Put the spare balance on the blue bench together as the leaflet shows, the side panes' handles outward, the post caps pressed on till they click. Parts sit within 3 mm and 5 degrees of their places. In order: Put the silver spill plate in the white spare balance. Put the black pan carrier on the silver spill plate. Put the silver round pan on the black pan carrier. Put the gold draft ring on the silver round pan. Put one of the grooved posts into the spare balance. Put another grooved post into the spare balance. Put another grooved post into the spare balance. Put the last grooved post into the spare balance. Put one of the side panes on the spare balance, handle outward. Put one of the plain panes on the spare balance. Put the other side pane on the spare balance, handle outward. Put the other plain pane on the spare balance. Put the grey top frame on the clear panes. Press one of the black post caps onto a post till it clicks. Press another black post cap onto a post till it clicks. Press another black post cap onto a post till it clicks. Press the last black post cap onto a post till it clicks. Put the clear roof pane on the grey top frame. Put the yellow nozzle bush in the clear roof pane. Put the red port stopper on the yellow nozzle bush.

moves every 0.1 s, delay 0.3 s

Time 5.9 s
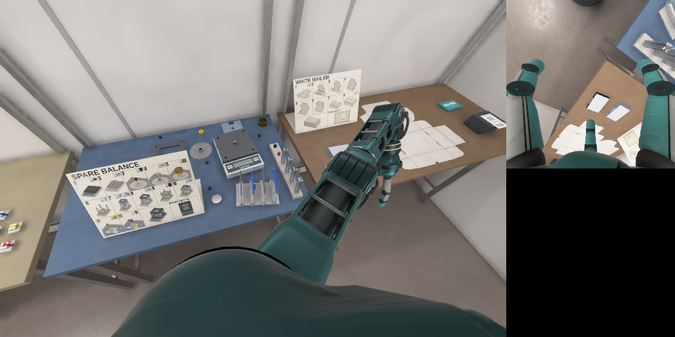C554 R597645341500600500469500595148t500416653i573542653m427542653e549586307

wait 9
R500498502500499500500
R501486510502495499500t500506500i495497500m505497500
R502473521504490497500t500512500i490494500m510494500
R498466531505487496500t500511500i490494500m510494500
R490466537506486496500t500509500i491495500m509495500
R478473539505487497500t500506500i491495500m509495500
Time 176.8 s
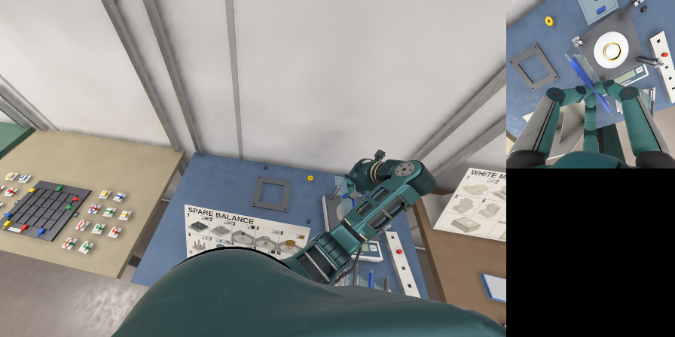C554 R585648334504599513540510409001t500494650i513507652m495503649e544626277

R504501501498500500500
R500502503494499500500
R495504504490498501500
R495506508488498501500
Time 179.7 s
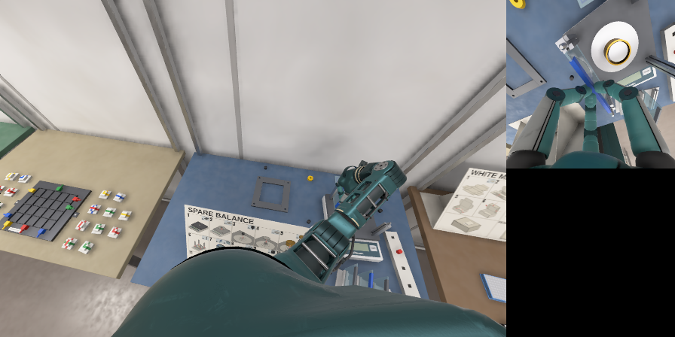C554 R586672338502600493540493408001t500494650i512507652m495503649e543622283

R500502500
hold
hold
Rt500518488i470483477m524486481
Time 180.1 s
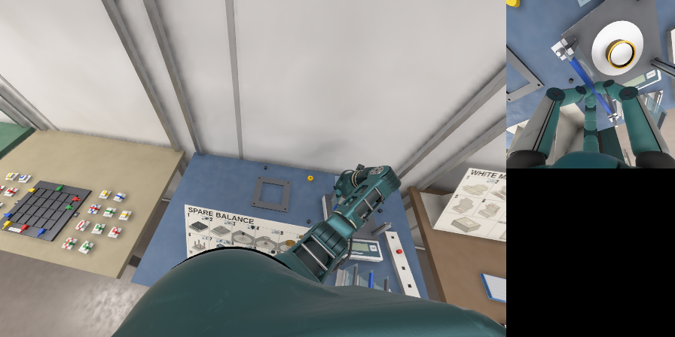C554 R587676339502600494540493408001t500494650i513507652m495503649e543623283

Rt500506495i483490489m511494492
Rt500491501i499499498m494503501
Rt500486502i505503500m488507503
Ri505503501m487507504
Rt500492502i505503501m488507503
Rt500498501i502501500m496502501
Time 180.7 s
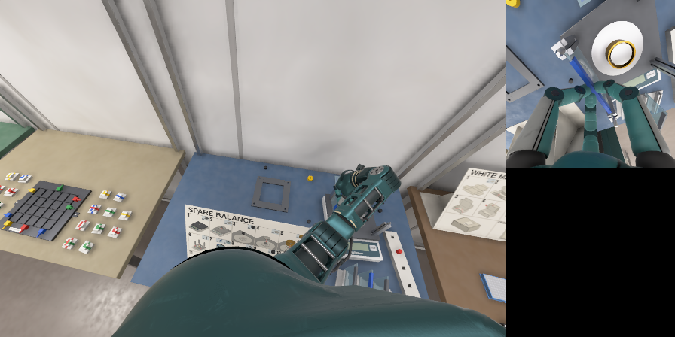C554 R587676339502600494540493408004t500492650i513508652m494503649e543623283

hold
R500493500
R500483500
R500481500
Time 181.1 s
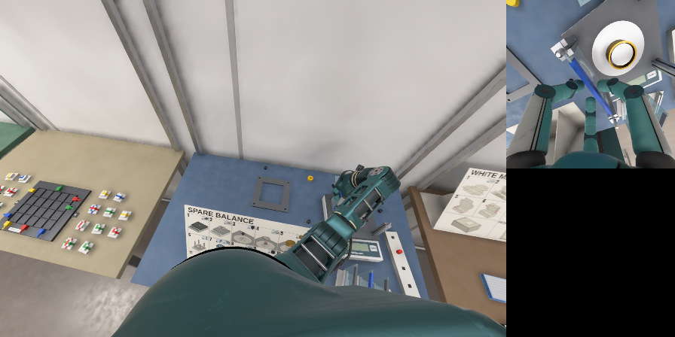C554 R586677338502600494540493408026t500479652i518510652m481511653e542623283

hold
hold
R500500500
hold
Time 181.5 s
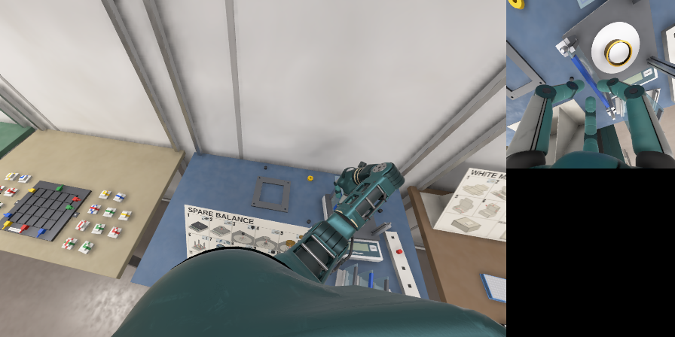C554 R586671338502600494540494408025t500480653i518510652m482511652e543623283

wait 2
R499493486501508499500t500494500i505503500m495503500
R499486471501517499500
R499484459501523499500
R500484453501526499500
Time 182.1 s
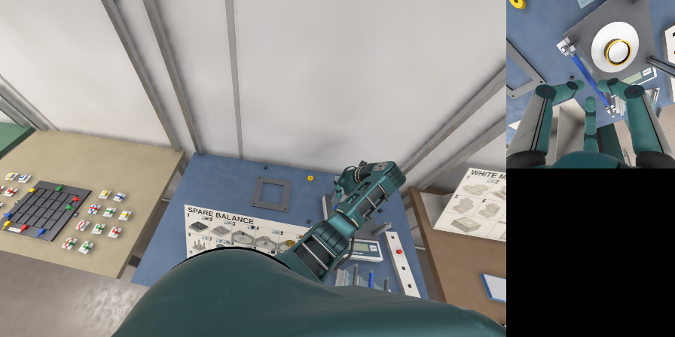C554 R586671338502600494540493408025t500480653i518510652m482511652e543623283

R501489449501527500500
R503495449501527500500
R502503450501526500500
R501508450501526499500
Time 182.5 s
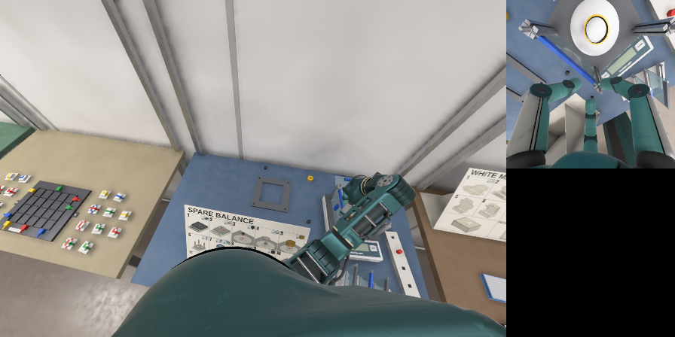C554 R586665323502600495510495401036t500474653i523513652m477513652e538632273

R499512450500526500500
R498514451500526500500
R498516452500526500500
R498518453501526500500
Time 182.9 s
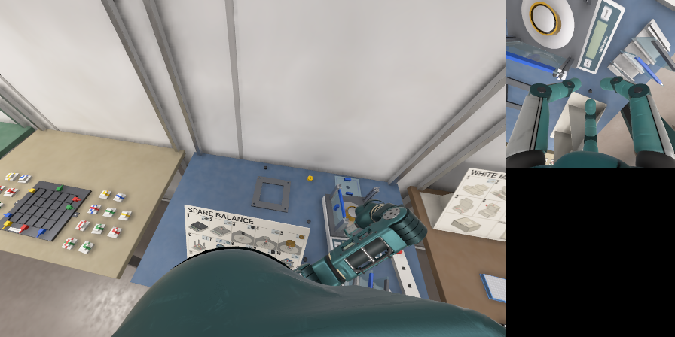C554 R587665301501600498471498404036t500474653i523513652m477513652e530640260

R499521454501525500500
R498524458500522500500
R498525472500515500500
R499524486500508500500
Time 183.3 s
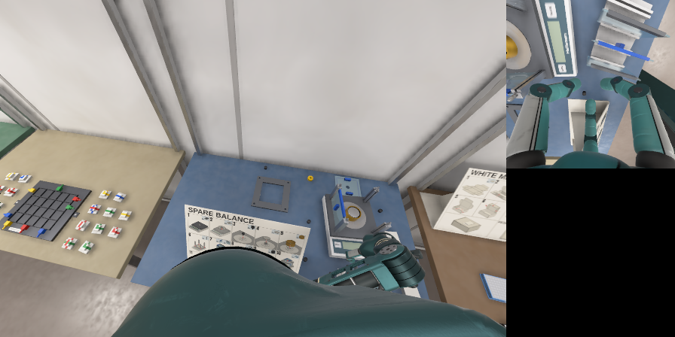C554 R587671281500600499437499422036t500474653i523513652m477513652e520645251

R500515495
R500505499499501499500
hold
hold
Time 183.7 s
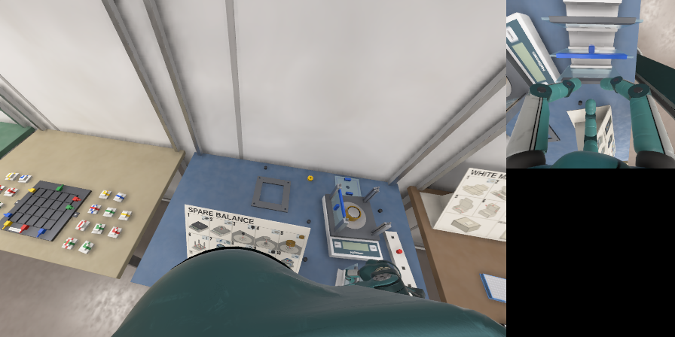C554 R586682268499600501420500439036t500474653i523513652m477513652e512647246

hold
R500508501
R500516501
R500518501
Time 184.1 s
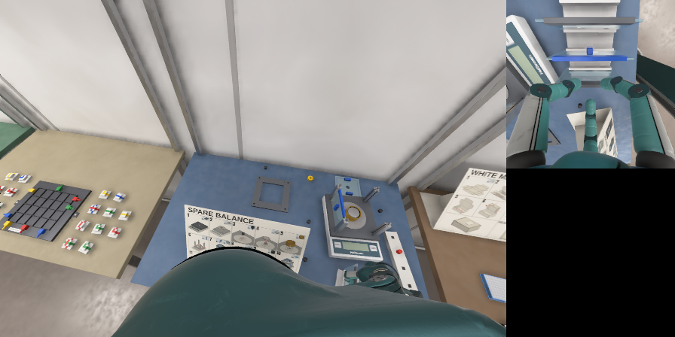C554 R586683268500600500420500440036t500474653i523513652m477513652e510647246

R500515501
R500509500
hold
R500500500500501500500
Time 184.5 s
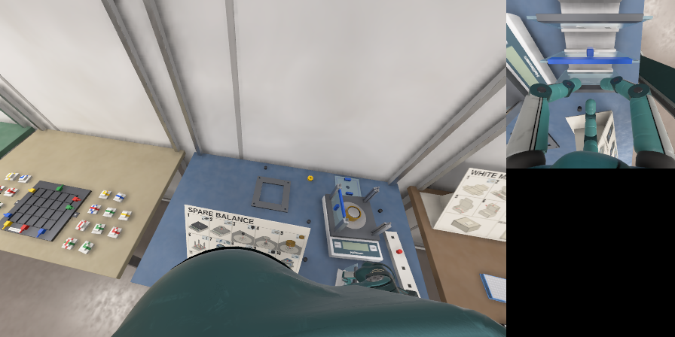C554 R586688268500600500420500440036t500474653i523513652m477513652e509647246

hold
R500500500500500500500
hold
Rt500503500i498499500m502499500
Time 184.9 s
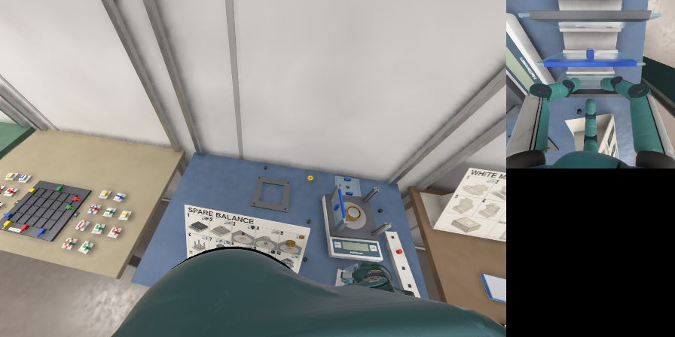C554 R586690268500600500420500441036t500474653i523513652m477513652e509648246

Rt500505500i496498500m504498500
Rt500505500m504498500
Rt500505500i496498500m504498500
Rt500505500i496498500m504498500
Rt500505500i496498500m504498500
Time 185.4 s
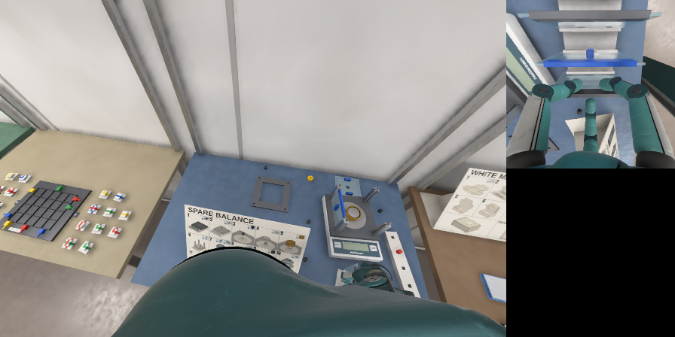C554 R586690268500600500420500441031t500477653i521512652m479512652e509648246

Rt500505500i496498500m504497500
Rt500505500i496498500m504497500
Rt500505500i496498500m505497500
Rt500505500i496498500m505497500
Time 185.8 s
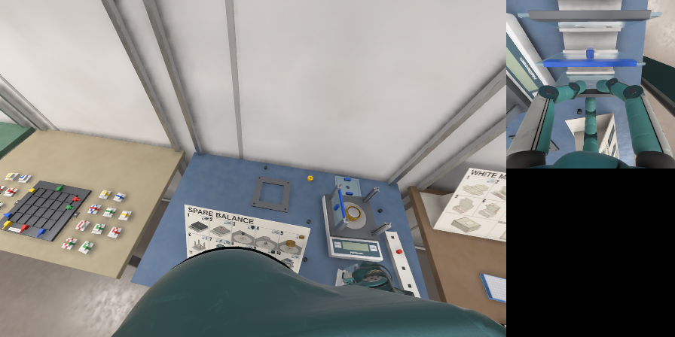C554 R586690268500600500420500441020t500483653i516509652m483510653e509648246

Rt500501500i496498500m501500500
Ri496498500
R500500500i496497500
Ri495497500
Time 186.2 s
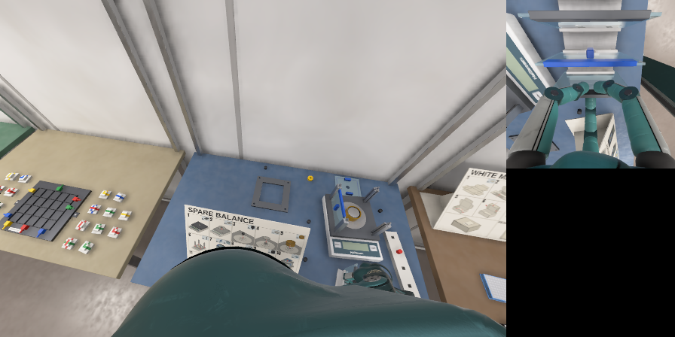C554 R586690268500600500420500441011t500488653i513507652m487508653e509648246

Ri495497499
Rt500502499i498499499m503498499
Rt500511494i487492491m515491491
Rt500521488i475486480m527484481
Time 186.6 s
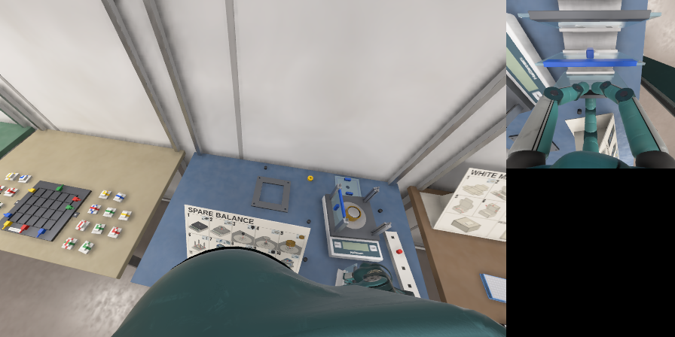C554 R586690268500600500420500441009t500488653i509505653m486508653e509648246

Rt500525483i468482471m534481472
Rt500522485i470483473
hold
hold
R501490500
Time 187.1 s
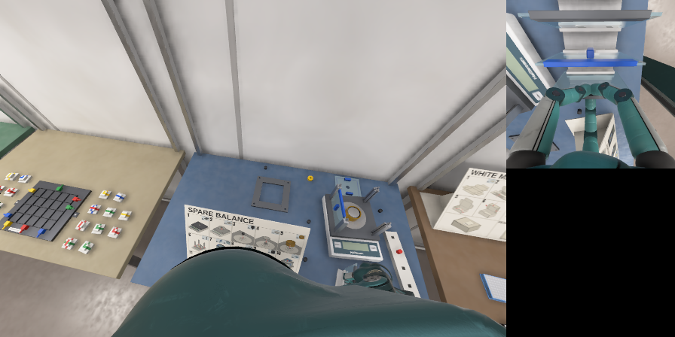C554 R586690268500600500420500441002t500493650i506503651m487507652e509648246

R501478500
R500467500
R500460500
R500456500i471484474
R500455500500499500500i471484474
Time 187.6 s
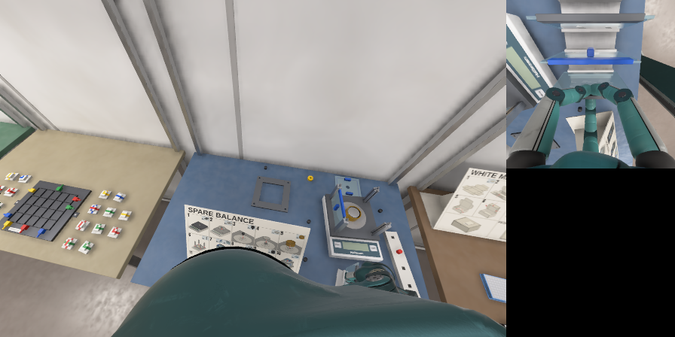C554 R586686268500600500420500440001t500494650i506503651m488507652e510647246

R502459502497493499500i471484474
R506465504494486497500i471484474
R511476507490477494500
R514487508486469491500
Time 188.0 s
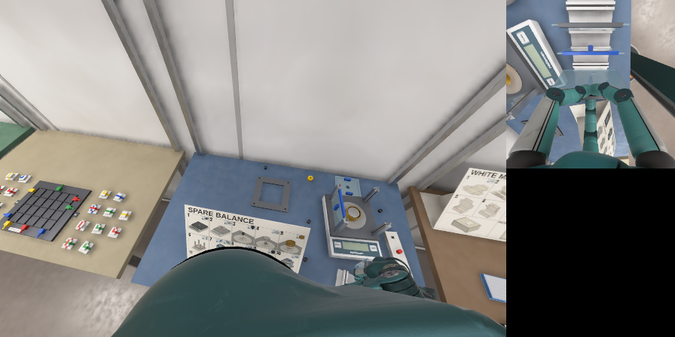C554 R586668268501600500420501440001t500494650i505503651m488507652e517646247

R516493509485466490500
R516495509484466489500
R518495508483467489500
R519495507483467490500
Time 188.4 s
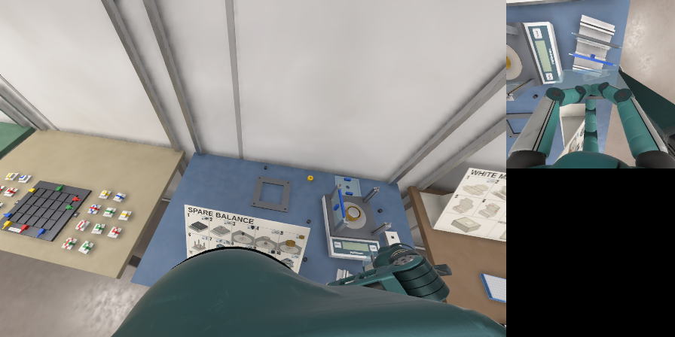C554 R591657270512598487443497418001t500494650i505503651m488507652e525643251

R521495507482467492500
R523497506480467493500
R524499506480467493500
R523501505480468492500
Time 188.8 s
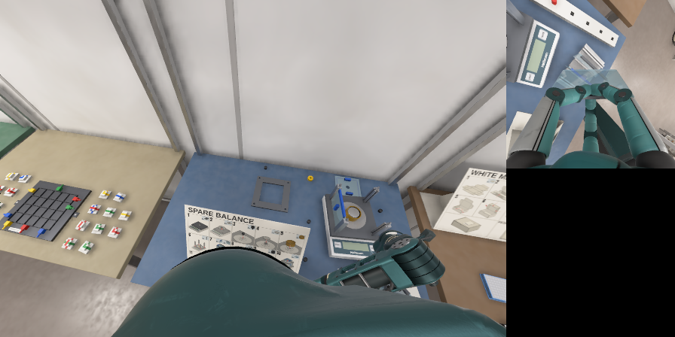C554 R599655273536590476486479403001t500494650i505503651m488507652e528642254

R520504503480468492500
R516508501479468493500
R512513501478468495500
R509517502478467497500
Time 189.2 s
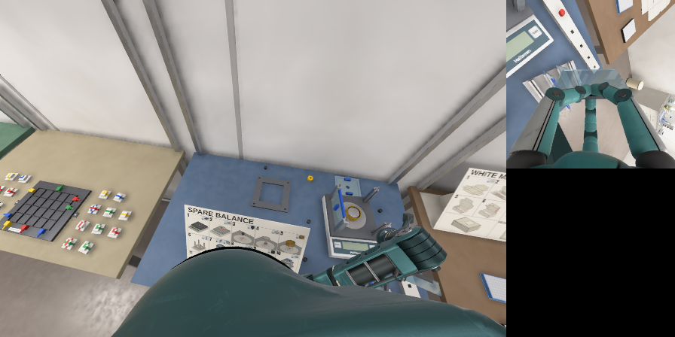C554 R609654276558577474527451417001t500494650i505503651m488507652e531640257

R506519503478467499500
R504518505478468500500
R502517508478468501500
R501515511479467502500
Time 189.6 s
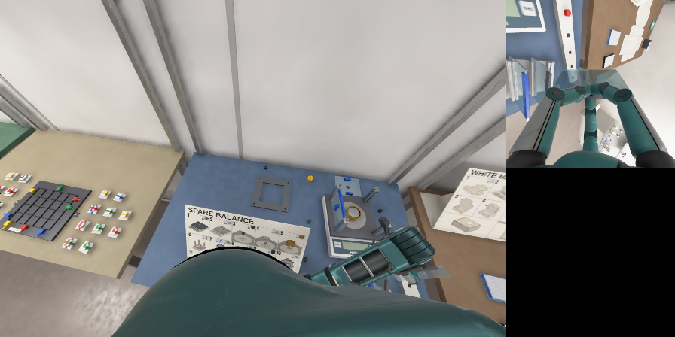C554 R616659277574565483554428456001t500494650i505503651m488507652e529641257

R501511515480466503500
R503506519481466504500
R505498522482466503500
R507490524482466502500
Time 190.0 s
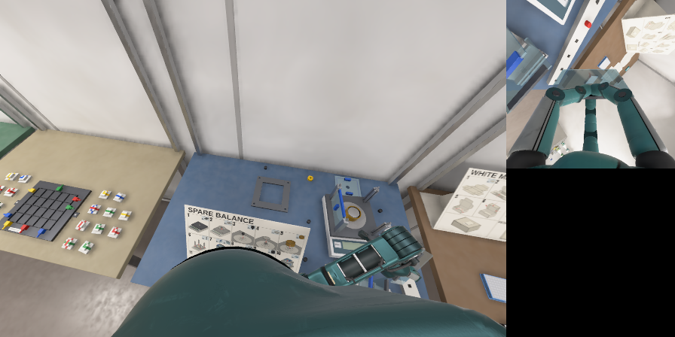C554 R617667280578563500563423510001t500494650i505503651m488507652e528641257

R507481526481466500500m532481474
R506473528481466499500
R503468529480466498500
R498467529480466498500
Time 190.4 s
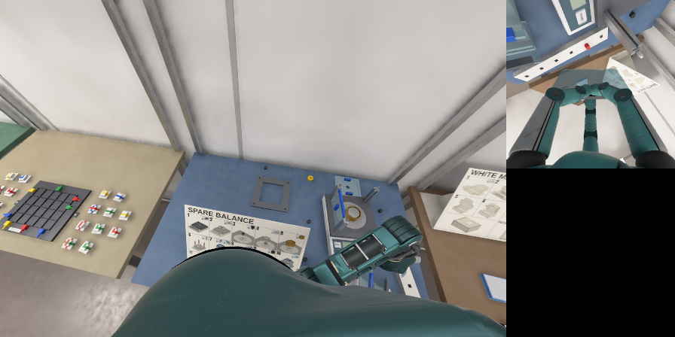C554 R619667290570569519548435559001t500494650i505503651m488507652e532639261

R492467529479467499500
R487469527479468500500
R483474522478468502500
R481480516477469505500
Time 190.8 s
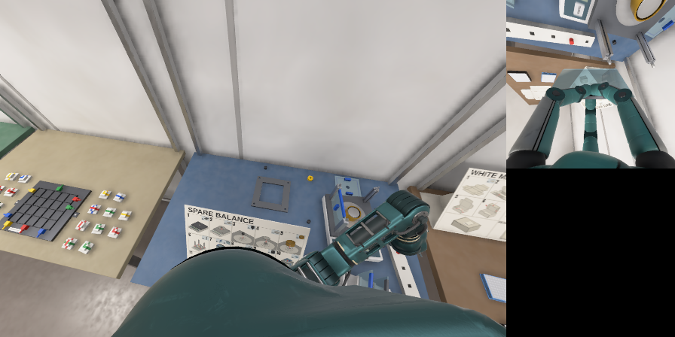C554 R620654302558575531509456590001t500494650i505503651m488507652e538633269

R480484512476470507500
R479486510476470508500
R479487510477469508500
R480490509478470507500
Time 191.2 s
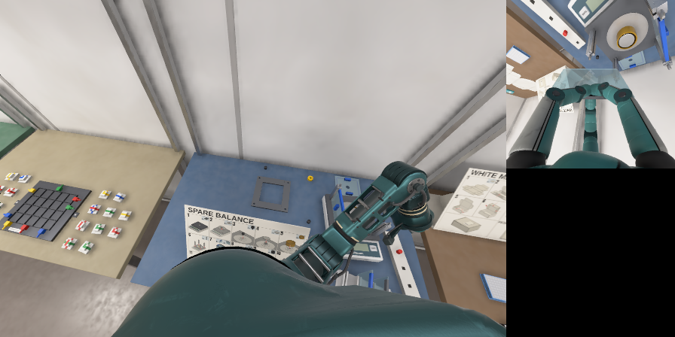C554 R613643311541587528465486593001t500494650i505503651m488507652e540628278

R485500506484477505500
R491509504490485502500
R496509501495493501500
R499504500
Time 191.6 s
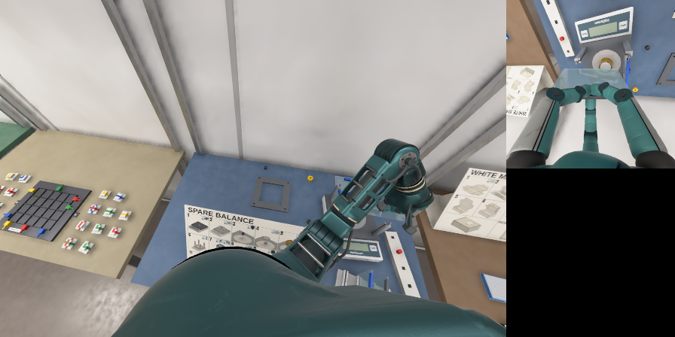C554 R604638315522597510428509569001t500494650i505503651m488507652e540623285

hold
hold
hold
R499507497501499499500
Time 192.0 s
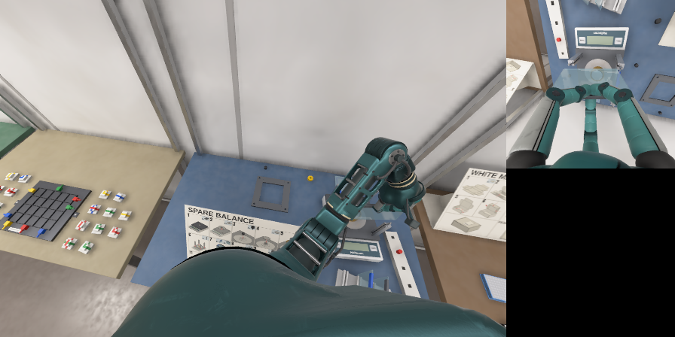C554 R601641316519598503419514558001t500494650i505503651m488507652e538624286

R498514495502499499500
R498515496
R499512499
R500509500
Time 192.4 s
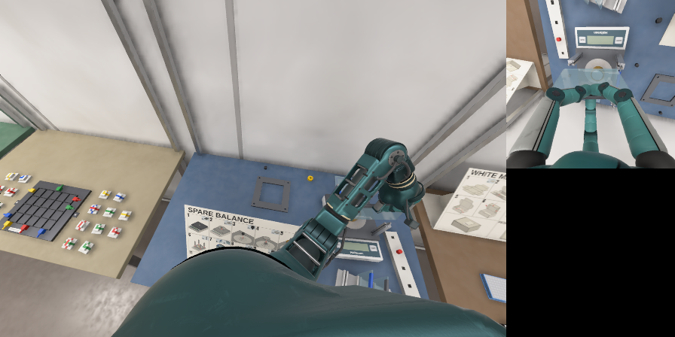C554 R601642316519598504419514557001t500494650i505503651m488507652e537625285

R499507501
R497504501
R495501501
R496499502
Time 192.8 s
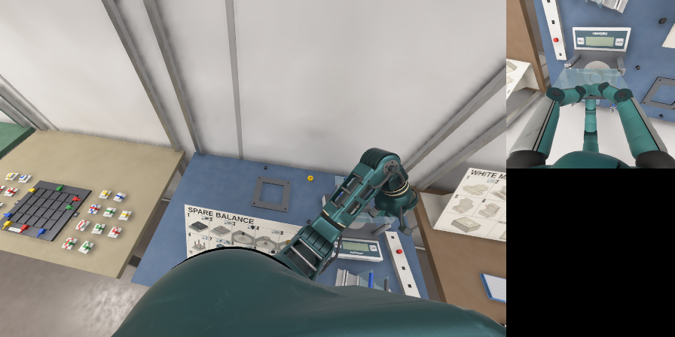C554 R601648315520598505419513557001t500494650i505503651m488507652e535628282

R498499503
R501500504500500501500
R502501504500500503500
R502502500501501506500
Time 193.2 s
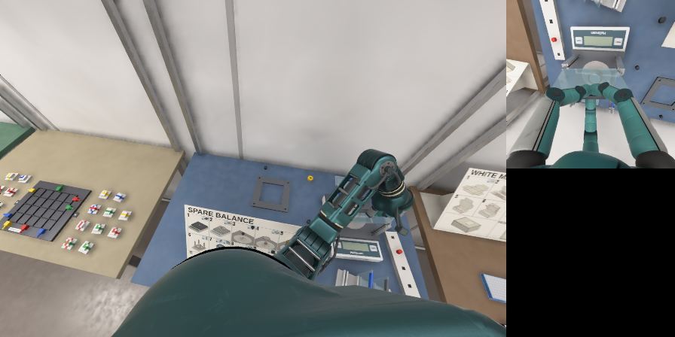C554 R600649315520598505419513557001t500494650i505503651m488507652e534629282

R503504495501503509500
R506505494501502511500
R509505496501501511500
R510503498501501507500
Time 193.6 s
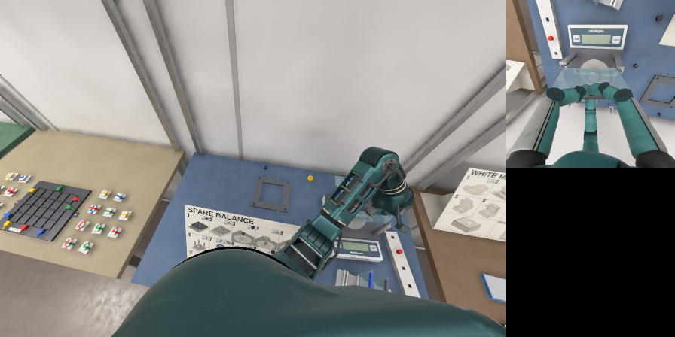C554 R600649316515599505419509558001t500494650i505503651m488507652e536627283

R508501500501500503500
R505500501500498500500
R502499502500496499500
R500499503500496500500
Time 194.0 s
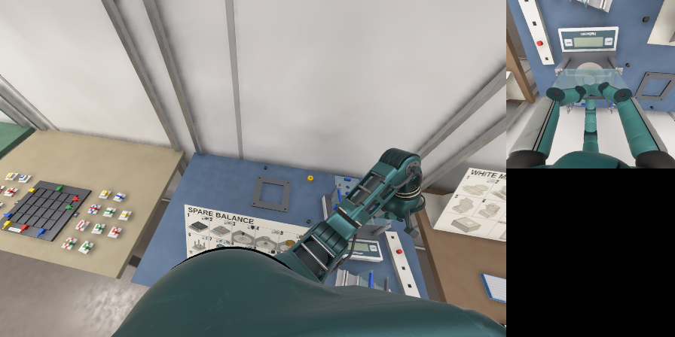C554 R603652315501600506420497560001t500494650i505503651m488507652e543623283

R500500503500497500500
R501500501
R501502499500501500500
R500506498500502500500
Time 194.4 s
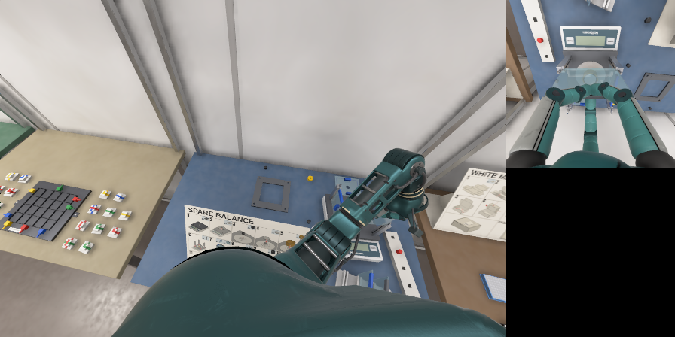C554 R604652316500600507418497556001t500494650i505503651m488507652e544622283

R499510498500502500500
R499507498
R500502499
hold
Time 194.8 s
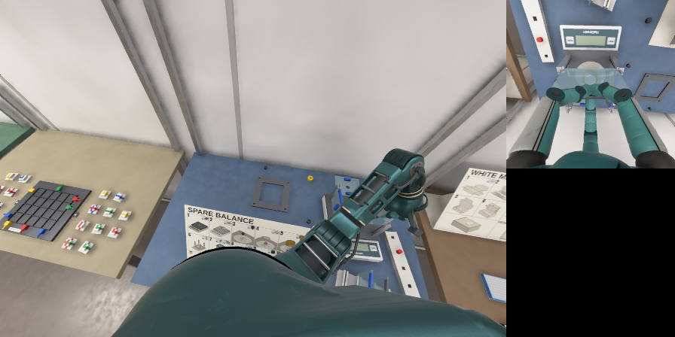C554 R604653316500600506418497557001t500494650i505503651m488507652e544622283

R500500500
R500502500
R500513500
R499525500
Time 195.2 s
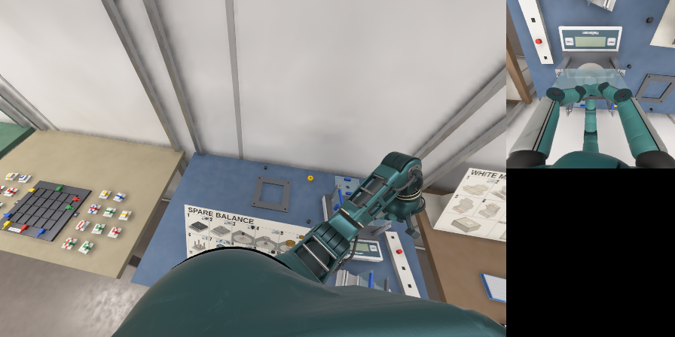C554 R604655315500600506418497557001t500494650i505503651m488507652e543623283

R499533500
R500533500
R500530500
R500525500
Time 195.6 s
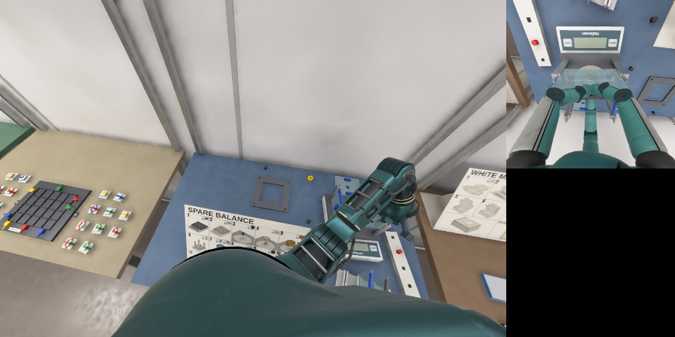C554 R604662315500600506418497557001t500494650i505503651m488507652e542624282

R499519500
R499513500
R500507500
hold
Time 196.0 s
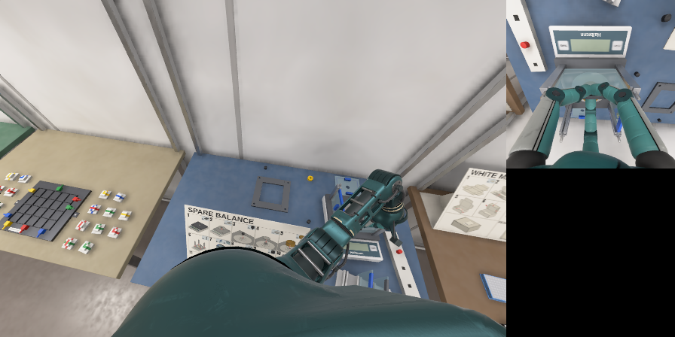C554 R605673315500600506418497557001t500494650i505503651m488507652e540627280

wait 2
Rt500513491i480488483m525486482
Rt500498498i497498495m508495494
Rt500487502i511506501m496502500
Rt500486503i513507502m495503500
